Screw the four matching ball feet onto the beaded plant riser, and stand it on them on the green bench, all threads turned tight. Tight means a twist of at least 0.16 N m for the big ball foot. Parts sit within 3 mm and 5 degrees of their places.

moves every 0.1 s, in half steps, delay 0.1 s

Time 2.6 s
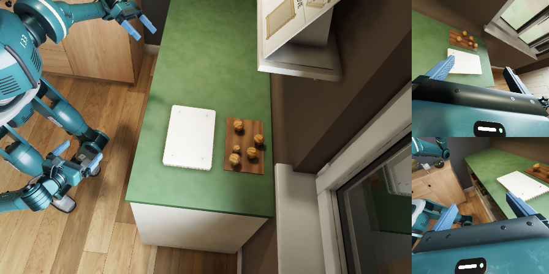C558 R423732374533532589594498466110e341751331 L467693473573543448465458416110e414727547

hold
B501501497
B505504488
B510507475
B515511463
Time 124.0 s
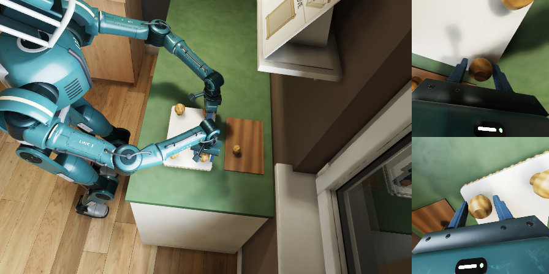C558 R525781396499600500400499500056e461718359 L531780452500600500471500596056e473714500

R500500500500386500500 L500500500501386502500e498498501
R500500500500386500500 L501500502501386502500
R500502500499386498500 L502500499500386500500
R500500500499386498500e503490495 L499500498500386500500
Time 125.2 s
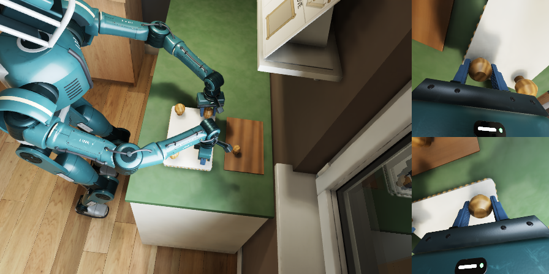C558 R525781396500600500467500406044e461716359 L531779452500600500400500504044e473715500

R500500500502616499504 L501500502499616498493
R500500500502616499500 L501500502499616498500
R501500502502614499500 L501500502499614498504
R500500500502614499500e500502500 L503500501499614498500e503492501
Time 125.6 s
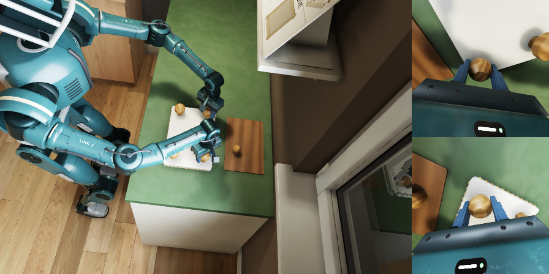C558 R525781396500600499408499461044e461718359 L530779452499600500436500577044e473714499

R500500500502614499500 L502502499499614496500
R500500500502614499500 L502502499499614496500
R501500502502616499500 L502502499497616499500
R501500502502614499500 L500502500498614501500e499494503
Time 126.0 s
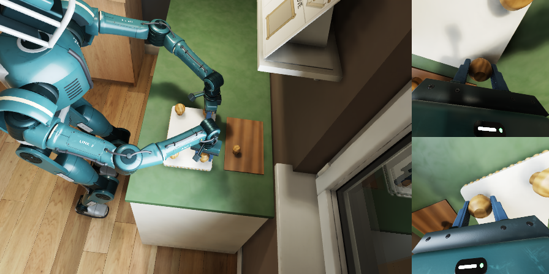C558 R525782396499600499409500542044e461719360 L531779452500600501514499599044e473713500

R501500502502614499500 L500502500497614499500
R500500500502612499500e500504500 L499502498497614499500
R500500500502614499500 L499502498500614500500
R500500500502614499500 L499502498500614500500
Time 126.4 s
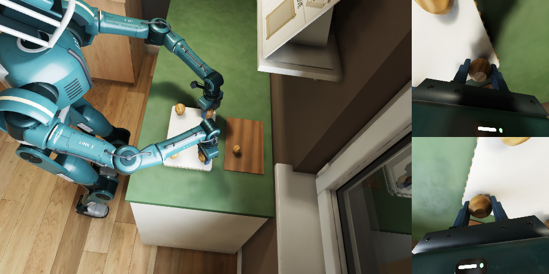C558 R525782396500600499470501595044e460720360 L531779453500600500583500556044e473712500

R501500502502614499500 L499502498500614500500
R501500502502614499500e499506503 L499502498500616500500e502494499
R501500502504614499500 L499502498500614500500
R501500502504616499500 L499502498499614498500
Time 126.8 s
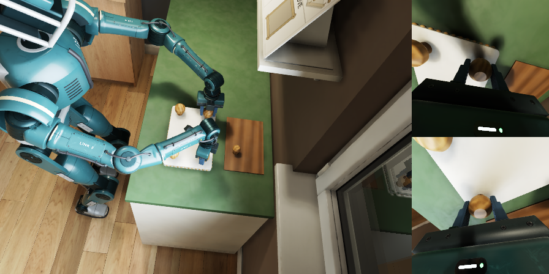C558 R525782396499600499550502587044e460722361 L531779453500600500597500477044e474712499

R501500502504616499500 L497502499499614498500
R501500502504614499500e498508501 L497502499499614498500e501496502
R502502499501612497500 L497502499497614499500
R502502499501614497500 L499502498497616499500
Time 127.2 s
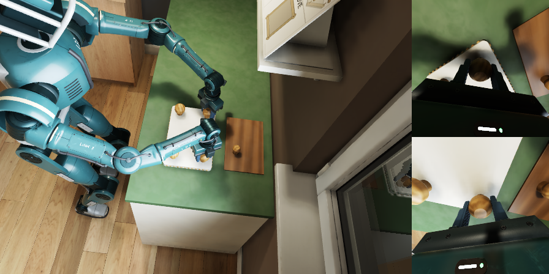C558 R525782396499600499598501521044e460724362 L531780453500600500548500413044e474711499

R502502499501614497500 L499502498497614499500
R502502499501616497500e496510499 L499502498497616499500e501496502
R502502499501606497500 L497502499497606499500
R502502499499566498500 L497502499498568501500
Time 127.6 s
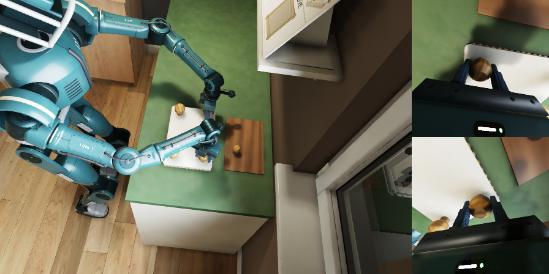C558 R525782396499600500582501442044e459726362 L531780452500600501468501405044e474711499

R502500499499526498500
hold
L497502499498500501500
hold
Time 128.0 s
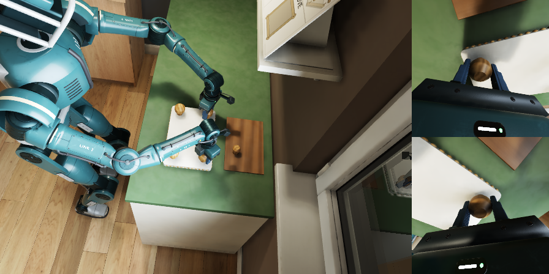C558 R525782396500600500568500427044e459726363 L531780452500600500449500414044e474711499

hold
R502500499497454499512 L498502501499452503512
R502500499497408499500 L498502501499406503500
R502500499497386499500 L500500500500386500500e502498499
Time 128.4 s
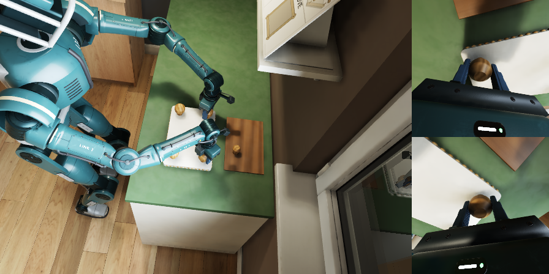C558 R525782396500600500582500443049e459726362 L531780452500600500469500405054e474712500

R500500500498386501500 L500498500500386500500
R500500500500386500500e504486492 L502498499500386500500
R500500500500384500500 L500500500499384503500
R499500498498386501500 L500500500501386502500
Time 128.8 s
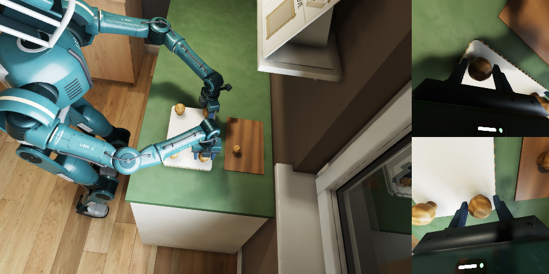C558 R526782396500600500597500523056e460723361 L531780452500600500550500413056e474712500

R498500501498386501500 L500500500501386502500e501498497
R500500500500386500500 L500500500500386500500
R500500500500386500500 L502500499500386500500
R500500500498388501500e501488496 L500500500501388502500
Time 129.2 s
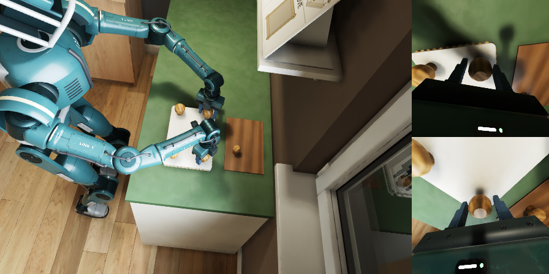C558 R525782396500600500548500588056e460722360 L531780452500600500598500479056e474712500

R500500500497388499500 L500500500501388502500
R500500500500386500500 L500500500501386502500e498500501
R500500500500386500500 L500500500500386500500
R500498500498386501500 L500500500500386500500
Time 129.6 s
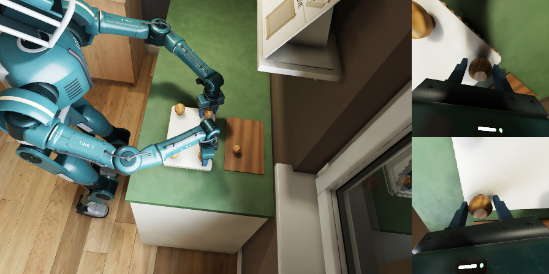C558 R525782396500600500469500595056e461720360 L531780452500600500582500557056e474712500

R500500500498384501500 L498500501501384502500e498504501
R501500502500386500500 L500500500501386502500
R500500500499386498500e503488495 L502500499500386500500e501498502
R500500500497386499500 L500502500500386500500
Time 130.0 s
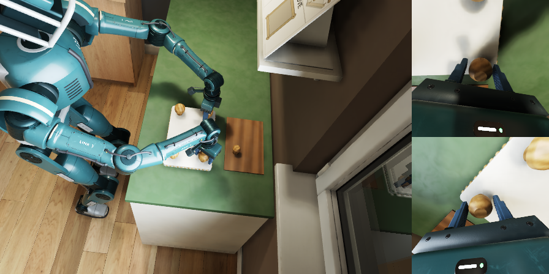C558 R525782396500600500408500540056e461718359 L531780452500600500512500599056e473713499

R500498500498386501500 L500500500500386500500
R500500500500388500500 L500500500499388503500
R500500500500386500500 L500500500499386503500e500500500
R500500500498386501500 L500500500500386500500
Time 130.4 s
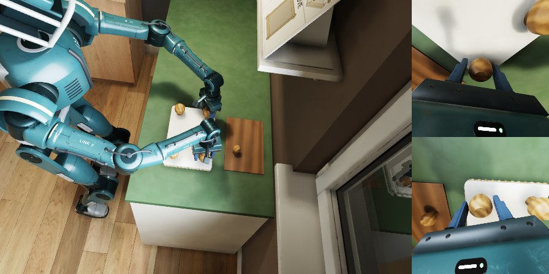C558 R525782396500600500408500460056e461717359 L531780452500600500435500576056e473714499

R501500502497384499500 L500500500502386499500
R500500500499388498500e503490495 L500500500501388502500
R499500498500388500500 L500500500501388502500
R500498500498386501500 L500500500500386500500e499502503
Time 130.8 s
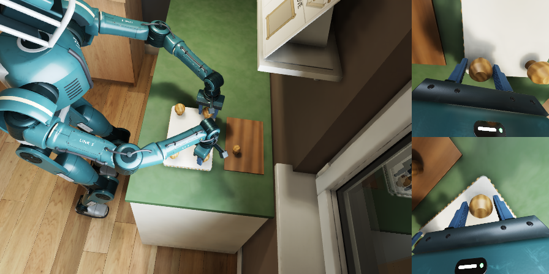C558 R525781396500600500469500405056e462716359 L531780452500600500400500503056e473715499

R500500500498402501482 L500500500500400500482
R500500500500478500500 L501500502500478500500
R500500500502562499500 L500500500500564500500
R500502500502604499500 L500500500499604498500e501492504
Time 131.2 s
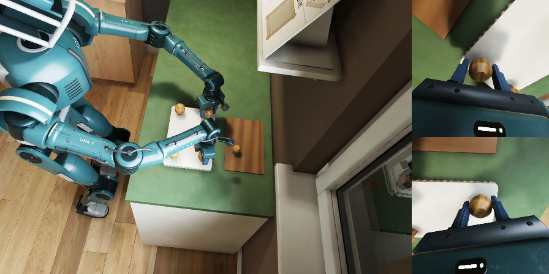C558 R525781396500600499507499400044e462716359 L531780452500600500406500465045e473715499

R500502500502614499500 L500500500499612498500
R500502500502614499493e497502497 L500500500499614498500
R500502500502614499500 L500500500499614498493
R500502500504614499504 L502500499499614498500
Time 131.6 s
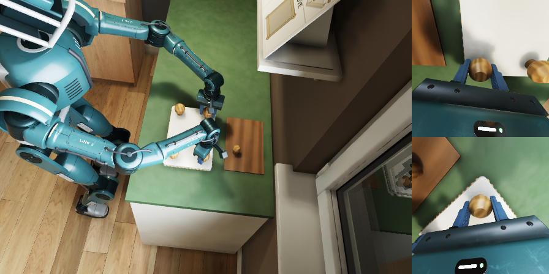C558 R525781396500600499432499427044e462716359 L531780452499600500410500544044e473714499

R501502502504614499500 L502500499499614498500e499494503
R501502502504614499500 L502500499499614496504
R501502502501616497500e499504496 L502500499499616496500
R501502502501614497500 L502500499497616499500
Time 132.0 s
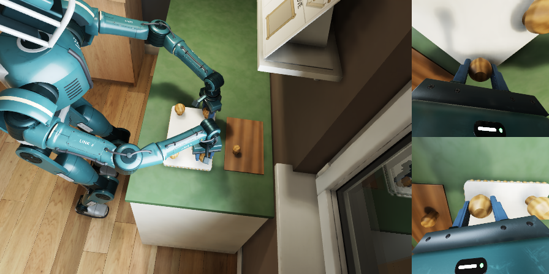C558 R525781396499600500400499501044e461718359 L531780453500600501472499596044e473713499

R501502502501614497500 L502500499497616499500e503494501
R503502501502614499500 L501500497497614499500
R503502501502614499500 L501500497497614499500
R503502501500614500500 L499500498498614501500
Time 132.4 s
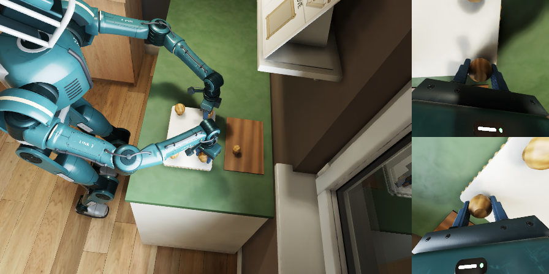C558 R525781396499600500434500575044e461719360 L531780453500600501553499585044e473713500

R500502500502614499500 L499500498498614501500e502494499
R500502500502614499500 L499500498498614501500
R500502500502616499500e500504500 L499500498498614501500
R500502500502616499500 L499502498498614501500
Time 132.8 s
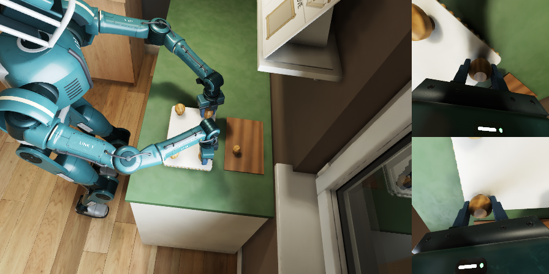C558 R525782396500600499511501599044e460721360 L531780453500600500598500517044e474712500

R500502500502612499500 L499502498500614500500
R502502499502614499500 L499502498500616500500e499496498
R502502499504614499500 L499502498500614500500
R502502499504616499500 L497502499499614498500
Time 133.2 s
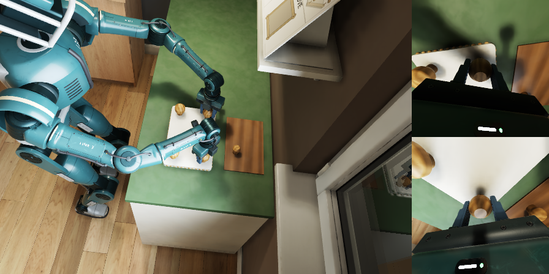C558 R525782396499600499581502558044e460723362 L531780453500600500579500439044e474712499

R502502499501614497500e497506497 L497502499499612498500
R502502499501614497500 L497502499499616498500
R502502499501612497500 L499502498498614501500e500492500
R499502498501612497500 L497502499498614501500
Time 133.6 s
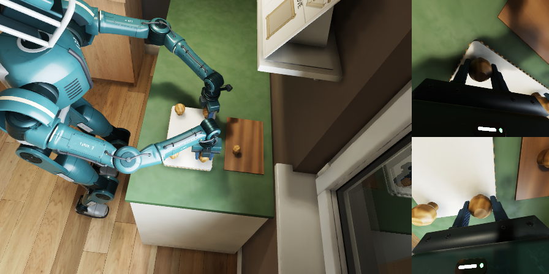C558 R525782396499600500598501479044e460724362 L531780453500600500508500400044e474711499

R499502498499606498500 L497502499497606499500
R500502500500570500500 L498502501497568499500
L500502500498526501500
R500502500499504498500
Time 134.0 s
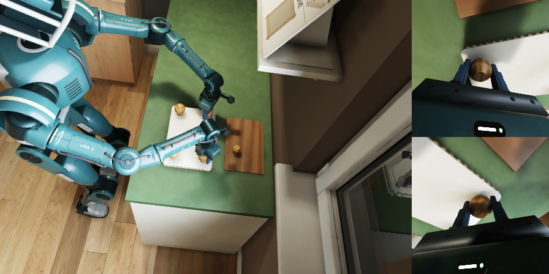C558 R525782396499600500568500427044e459726363 L531780452501600500450500414044e474711499

hold
hold
R500502500498454501512 L498502501500454500512
R500502500498406501500 L500502500501408502500
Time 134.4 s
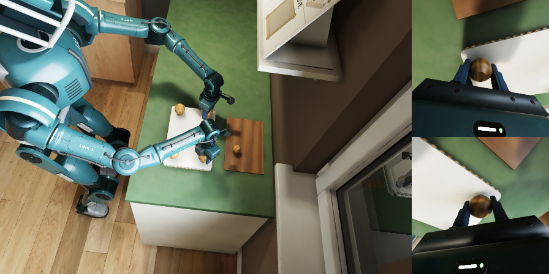C558 R525782396500600500570500428044e459726363 L531780452500600500452500413046e474711499

R500502500497384499500 L500500500499386503500e500498500
R502498499499384498500 L500498500498384501500
R502498499500386500500e504484492 L501498502500384500500
R500498500498386501500 L500500500501386502500
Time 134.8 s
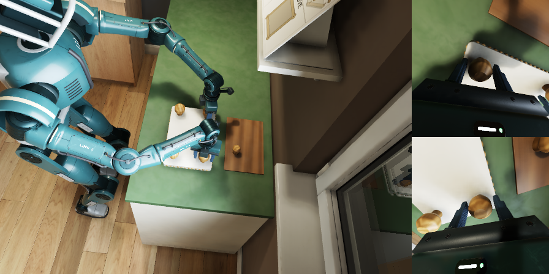C558 R525782396500600500600500502056e460724361 L531780452500600500531500405056e474711500

R500500500497386499500 L500500500501388502500
R500500500500384500500 L500500500500386500500e502498499
R500500500500386500500 L500500500500384500500
R500500500498388501500 L500498500501386502500
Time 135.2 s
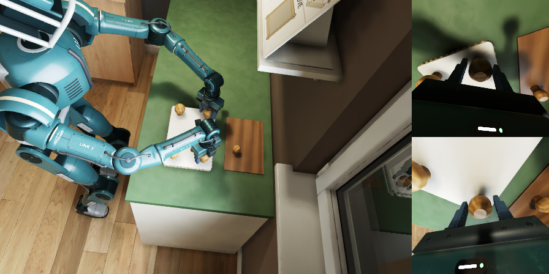C558 R525782396500600500565500576056e460722360 L531780452500600500591500458056e474712500

R500500500498386501500 L500500500501386502500
R500500500500386500500e504486494 L500500500500388500500
R500500500500386500500 L500500500500386500500e502500499
R500500500498388501500 L500500500501386502500
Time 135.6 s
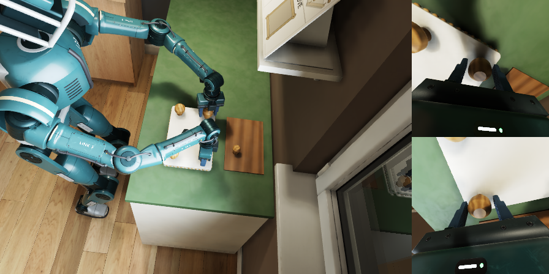C558 R525782396500600500488500599056e461720360 L531780452500600500592500539056e473713500

R501500502498386501500 L500500500501386502500
R500500500500386500500 L500500500501386502500e499500498
R499500498500386500500 L500500500500386500500
R499500498499386498500 L499498498500386500500
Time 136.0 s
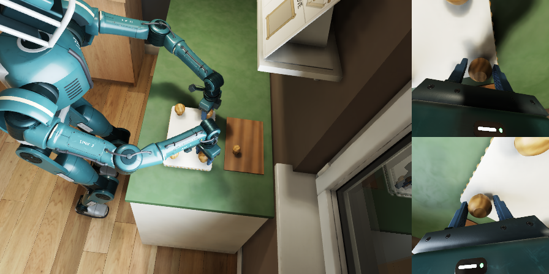C558 R525782396499600500419499559056e461719360 L531780453500600500533500594056e473713499

R500500500497384499500 L500500500500386500500
R500500500497386499500e504488499 L500500500500386500500e501500502
R501500502498386501500 L500500500498386501500
R500498500500388500500 L500498500498388501500
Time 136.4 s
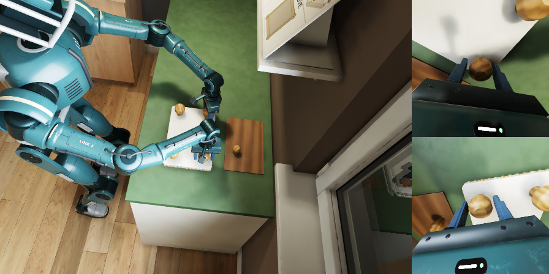C558 R525782396500600499402500479056e461717359 L531780452500600500452500588056e473714500

R498500501500386500500 L500500500501386502500
R500500500498384501500 L500500500501384502500e501500497
R500500500498384501500 L500500500501384502500
R500500500500386500500 L501500502500386500500
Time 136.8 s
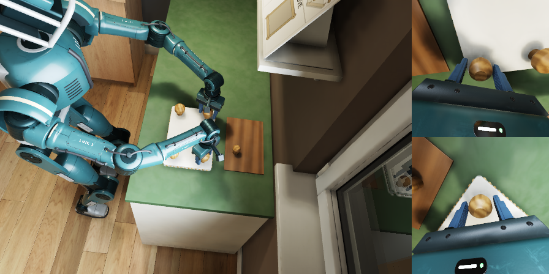C558 R525782396499600499450499413056e462716359 L531780452500600500403500523056e473714499

R500500500500386500500e501490497 L500500500500386500500
R500500500499402498481 L499500498500402500481
R502500499499474498500 L500500500500476500500
R500502500500558500500 L500500500500558500500e502494499
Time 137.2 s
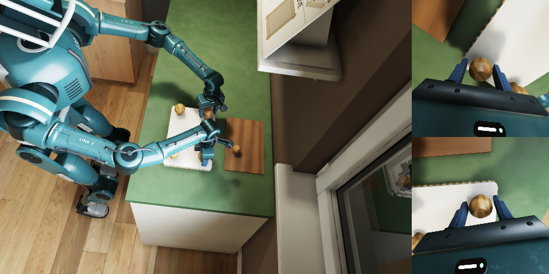C558 R525782396500600500520500402051e462715359 L531780452500600500412500453048e473716500

R500500500501598502500 L500500500500598500500
R500500500503604501500 L500500500499606498500
R501500502502606499500 L500500500499606498500
R501500502502608499500e499502498 L500500500499606498500e502492499
